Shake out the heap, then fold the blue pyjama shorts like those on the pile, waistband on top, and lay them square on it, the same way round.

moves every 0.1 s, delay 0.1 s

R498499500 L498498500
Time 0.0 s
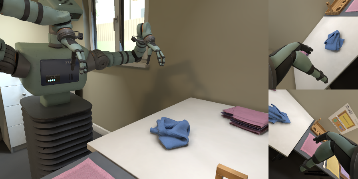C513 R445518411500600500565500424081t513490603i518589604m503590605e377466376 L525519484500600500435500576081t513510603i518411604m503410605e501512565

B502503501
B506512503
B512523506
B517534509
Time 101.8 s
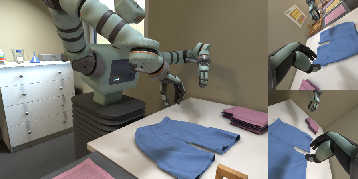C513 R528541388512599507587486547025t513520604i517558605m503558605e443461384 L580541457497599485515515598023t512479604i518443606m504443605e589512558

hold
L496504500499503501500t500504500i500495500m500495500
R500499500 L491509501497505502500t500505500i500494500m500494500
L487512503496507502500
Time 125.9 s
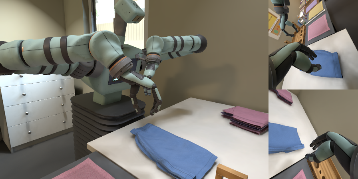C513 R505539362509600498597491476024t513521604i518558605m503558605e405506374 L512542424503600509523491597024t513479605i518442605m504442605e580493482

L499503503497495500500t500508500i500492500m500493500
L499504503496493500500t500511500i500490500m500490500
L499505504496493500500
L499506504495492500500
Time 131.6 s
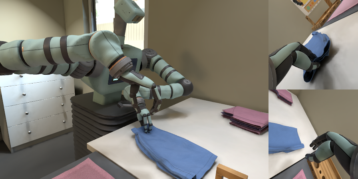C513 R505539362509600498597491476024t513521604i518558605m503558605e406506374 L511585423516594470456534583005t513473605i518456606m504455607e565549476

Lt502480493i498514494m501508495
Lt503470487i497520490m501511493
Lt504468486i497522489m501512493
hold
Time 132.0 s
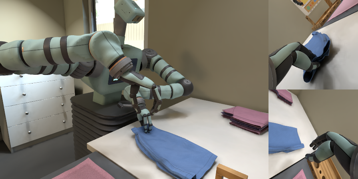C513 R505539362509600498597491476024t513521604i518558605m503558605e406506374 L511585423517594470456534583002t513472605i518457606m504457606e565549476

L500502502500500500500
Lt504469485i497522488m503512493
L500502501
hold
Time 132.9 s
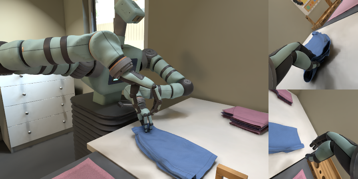C513 R505539362509600498597491476024t513521604i518558605m503558605e405506374 L511584423516595472455532583001t513471605i518457606m503458606e566549476

L504481498504499503500e505488497
L505479496505499503500e505485496
L506478493506499503500e505485496
L509478490506499503500e506483496
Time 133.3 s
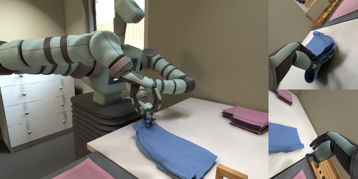C513 R505539362509600498597491476024t513521604i518558605m503558605e405506374 L513576421511597479452524585001t513471605i518458606m503458606e567545475

L511478489506499503500
L512478488506498503500
L513479486505498503500
L513479485504498503500
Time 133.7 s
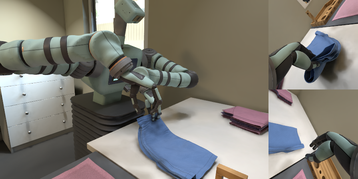C513 R505539362509600498597491476024t513521604i518558605m503558605e405506374 L518567415507599489450513585001t513471605i518458606m503458606e570538473

L514480484504497503500
L515482483505497503500
L516484483504497503500
L516486483503497503500
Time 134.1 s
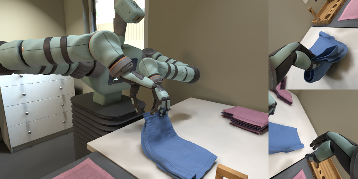C513 R505539362509600498597491476024t513521604i518558605m503558605e405506374 L525560407502600497446504584001t513471605i518458606m503459606e571531472

L515488483503498502500
L515491485503498501500
L514493485502498501500
L513493486501499501500
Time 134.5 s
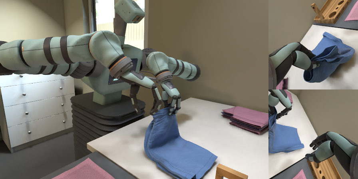C513 R505539362509600498597491476024t513521604i518558605m503558605e405506374 L532556400499600502443498582000t513471605i518458605m503459606e570528470

L513494487501499501500
L512496489501499501500
L509497491500499501500
L505497495
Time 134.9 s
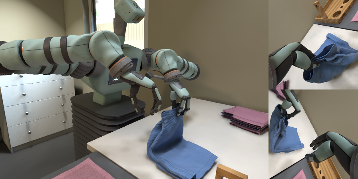C513 R505539362509600498597491476024t513521604i518558605m503558605e405506374 L537554394497600505441494581000t513471605i518458605m503459606e569527469

hold
hold
hold
hold
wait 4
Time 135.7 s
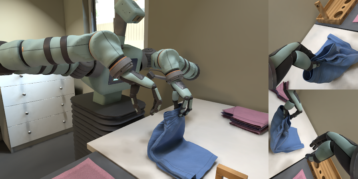C513 R505539362509600498597491476024t513521604i518558605m503558605e405506374 L538554392497600504441495581000t513471605i518458605m503459606e568527469

hold
R501498502 L501498503
R504498503 L503498504501499500500 B500499498
R507498505500499500500 L505498505 B500498495
R508499506500498500500 L507498507500498500500e504505505 B500498492
R511499506500498500500 L510499509 B500497490
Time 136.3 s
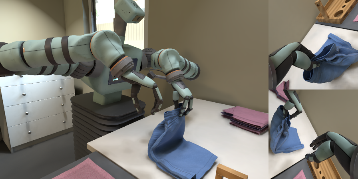C513 R505539362508600498597491476024t513521604i518558605m503558605e406507373 L538554393497600505441494580000t513471605i518458605m503459606e569526468

R515498508500498500500 L513499511500498500500 B499496489
R517498510500497500500 L514498512500497500500t504468485 B499495487
R519498511500496499500 L515498514500496500500 B499494484
R521498511500496499500 L517498515500496500500 B499494482
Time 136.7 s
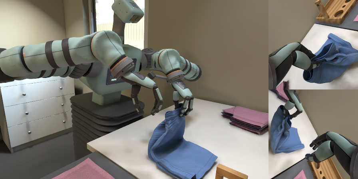C513 R505539362508600498597492477024t513521604i518558605m503558605e407511370 L539554393497600505441494580000t513471605i518458605m503459606e570528467

R523499511500497500500 L519498516500496500500 B499493482
R526498513499496500500 L521498518500496500500i497522488 B499493480
R527498514499496500500 L522498519500496500500 B499493479
R527498515500496500500 L523498519500496500500 B499492478
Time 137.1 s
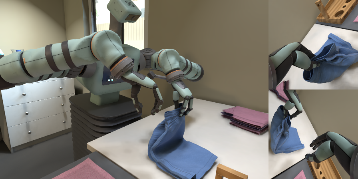C513 R505539362508600498597491477024t513521604i518558605m503558605e408515368 L538554393497600504440495580000t513471605i518458605m503459606e573527466

R528498515500495499500 L523498519501495499500 B499492478
R528498514500495499500 L523499520501495499500e514503519 B499492477
R528498514500495500500 L523499520500496500500 B499492477
R528498515500495500500 L523498520500495500500 B499492477
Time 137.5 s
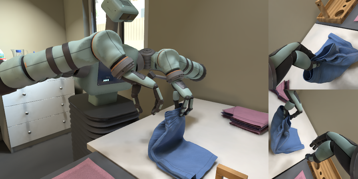C513 R506539362509600498597491477024t513521604i518558605m503558605e408518366 L539554393497600505440495580000t513471605i518458605m503459606e575527464

R528499515499496500500 L523498520500495500500 B499492477
R527498514499496499500 L523498519500496500500 B499492478
R526498513500496499500 L521498517501496500500 B499492479
R524498512500496500500 L519498516501496500500 B499493480
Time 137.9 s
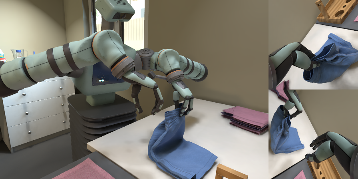C513 R506539362508600498597491477024t513521604i518558605m503558605e409519366 L539554393497600504440495580000t513471605i518458605m503459606e576527463

R522498512500496500500 L518498516500496500500 B499494482
R521498511500496499500 L518499515500496500500e509503517 B499494483
R519499510500497499500 L516498514500497500500e507504514 B500494485
R516499509500498500500 L513498511500497500500 B500495487
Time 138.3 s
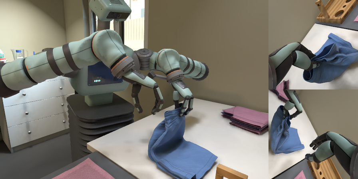C513 R506539362509600498597491477024t513521604i518558605m503558605e409519367 L539554393497600504440494580000t513471605i518458605m503459606e577526463

R513498507500498500500 L511499509 B499496489
R511498506499498500500 L509499508500498499500 B499497490
R508498506 L506497507 B500498493
R505498504500499499500 L504497505500499500500 B500498495
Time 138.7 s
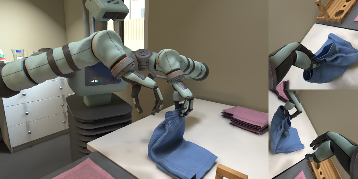C513 R506539362508600498597492477024t513521604i518558605m503558605e409519367 L539554393497600504440495580000t513471605i518458605m503459606e577526463

hold
R500499501500500500500 L500499501
hold
hold
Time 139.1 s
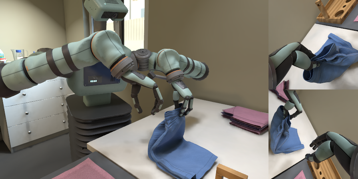C513 R506539362509600498597491477024t513521604i518558605m503558605e409520368 L539554393497600504440495580000t513471605i518458605m503459606e577525463

hold
hold
hold
L500498500
L504498495501500501500
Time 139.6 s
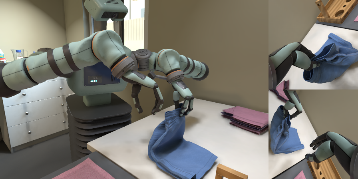C513 R506539362509600498597491477024t513521604i518558605m503558605e409520368 L539554393497600504440495580000t513471605i518458605m503459606e577525463

L508499490501500502500
L511501487502500503500
L513502484502500503500
L514502483502501503500
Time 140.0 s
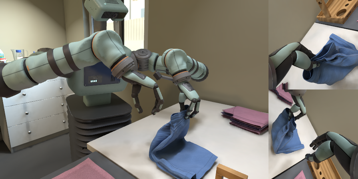C513 R506539362509600498597491477024t513521604i518558605m503558605e409520368 L543555388493599507440490580000t513471605i518458605m503459606e576527462

L514504483502501504500
L515505482502500504500
L515507482503500504500
L514508482503501504500
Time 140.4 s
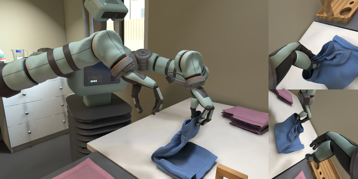C513 R506539363509600498597491477024t513521604i518558605m503558605e409520368 L550557380487598512442483580000t513471605i518458605m503459606e574529459

L513509483503501504500
L513511484503500504500
L513513485503500504500
L511516487503500504500
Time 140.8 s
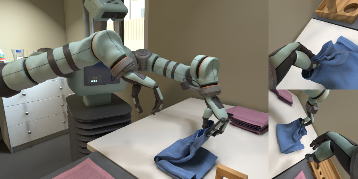C513 R506539362509600498597491477024t513521604i518558605m503558605e409520368 L556563372480596518444474579000t513471605i518458605m503459606e571532454

L510517488503500504500
L509517489503500503500
L507516491502500503500
L506515493502500503500
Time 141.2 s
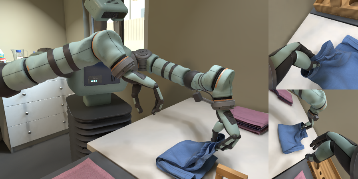C513 R506539362509600498597491477024t513521604i518558605m503558605e409519368 L560571366474594523446466577000t513471605i518458605m503459606e566534449

L505512495502501502500
L502506498
hold
hold
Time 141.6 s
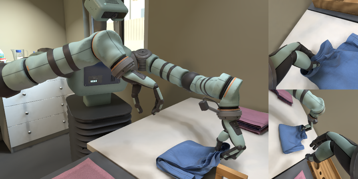C513 R506539362509600498597491477024t513521604i518558605m503558605e409519368 L562576364471592526448462577000t513472605i518458605m503459606e563535446

hold
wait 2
L498497500
hold
hold
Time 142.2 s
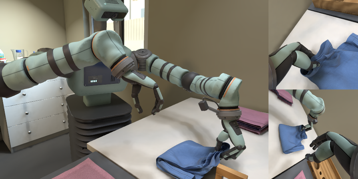C513 R506539362509600498597491477024t513521604i518558605m503558605e409520368 L562576364472592525448463577000t513472605i518458605m503459606e563535446

hold
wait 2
L500503500501500500500
L500507499
L500509499502500500500
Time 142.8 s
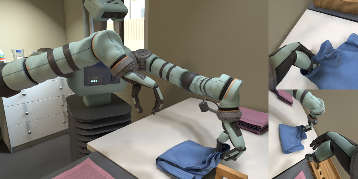C513 R506539363509600498597491477024t513521604i518558605m503558605e409520368 L562577364472592526448462576000t513472605i518458605m503459606e562535445

L500511499503500500500
L500510499502500499500
L500508499501500499500
L500504500
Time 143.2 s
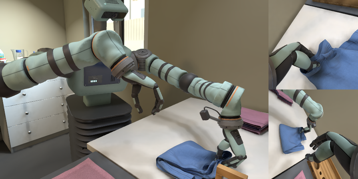C513 R506539362509600498597491477024t513521604i518558605m503558605e409520368 L563582363472591530448460575000t513472605i518458605m503459606e559536443

hold
hold
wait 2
Lt503471487i497519491m501509495
L499499501t501485494i499506497m501499498
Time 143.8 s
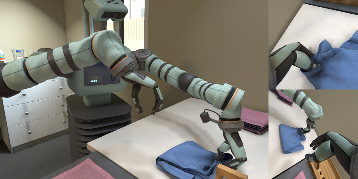C513 R506539362509600498597491477024t513521604i518558605m503558605e409520368 L563583363472591530448460575000t513472605i518458605m503459606e558536442

Lt500501499i500490501m500491499
Lt499507500i500485501m499487500
Lt500509500i499483500m499487499
Lt500509500i499488498m499489500
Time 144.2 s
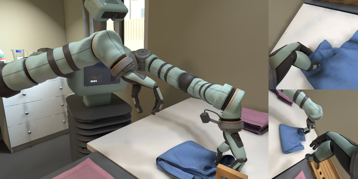C513 R506539362509600498597491477024t513521604i518558605m503558605e409520368 L563584362472591530448460575013t513474604i518448606m504449605e558536442

Li500496499m500495500
Lt500501500i500501500
hold
L500498501
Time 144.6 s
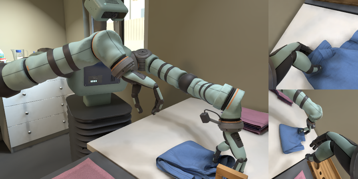C513 R506539362509600498597491477024t513521604i518558605m503558605e409520368 L563584362472591530448460575026t513480604i518441605m504442605e558536442

L501498500t500499500
L501498499
L502498498498500499500
L505498496497499498500
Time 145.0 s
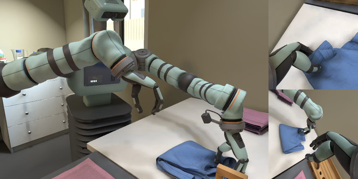C513 R506539362509600498597491477024t513521604i518558605m503558605e409520368 L563584362472591529448460575024t513479604i518442606m504442605e558536441

L507498494497499497500
L507498492497500497500
L507498492497500497500
L507498493496500497500
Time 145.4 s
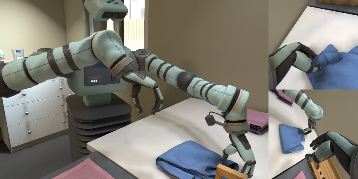C513 R506539362509600498597491477024t513521604i518558605m503558605e409519368 L567584358476594525446465576024t513479604i518442606m504442605e556535440

L506495494495500497500
L505490495494500496500
L503486497493499495500
L501482500492499495500
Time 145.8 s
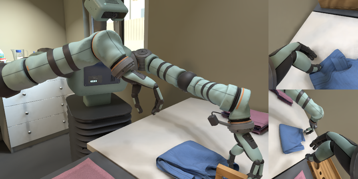C513 R506539362509600498597491477024t513521604i518558605m503558605e409519368 L570581354481597518444474579024t513479604i518442606m504442605e556534439

L500478502492500495500
L498475504493500494500
L496472507493499494500
L494469509493499495500
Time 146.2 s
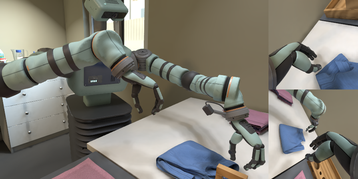C513 R506539362509600498597491477024t513521604i518558605m503558605e409520368 L570572354489599506442489580024t513479604i518442606m504442605e562534445

L494475508495500497500
L497487505
hold
L499499500500500500500
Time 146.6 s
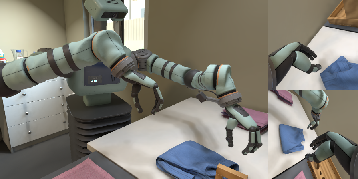C513 R506539363509600498597491477024t513521604i518558605m503558605e409520368 L569564357493600500441496580024t513479604i518442606m504442605e566533449

hold
hold
L493497507498500498500t500505500i500495500m500495500
L486497513496500496500t500511500i500489500m500489500
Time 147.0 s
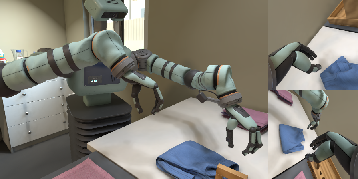C513 R506539362509600498597491477024t513521604i518558605m503558605e409520368 L569564357494600499441497580024t513479604i518442606m504442605e566533449

L483497515496499495500t500512500i500488500m500488500
L481497516495499495500t500509500
L479498518494499495500
L478498520494499494500
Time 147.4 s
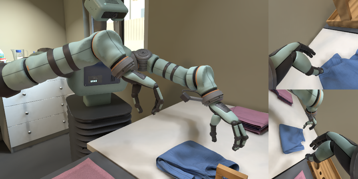C513 R506539363509600498597491477024t513521604i518558605m503558605e409520368 L561564363502600491440508580048t513491605i518430606m504430605e570536455

L476498521494499494500
L475499521494499493500
L473501522493499493500
L471503523492499493500
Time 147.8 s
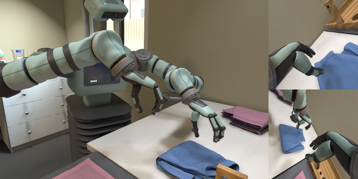C513 R506539363509600498597491477024t513521604i518558605m503558605e409520368 L551563372512597481440522577049t513492605i518430606m504429605e571540460

L471507523492499492500
L473509522492498492500
L476511519492498493500e490520503
L480512516493499493500e491517503
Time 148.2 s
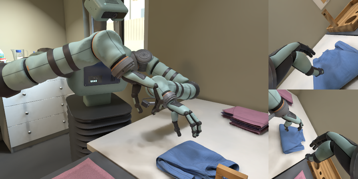C513 R506539363509600498597491477024t513521604i518558605m503558605e409520368 L539567381524592469442539572050t513492605i518430606m504429605e568549463

L486513513495499495500e493514504
L490515509496499497500
L494517506497500497500
L496516504
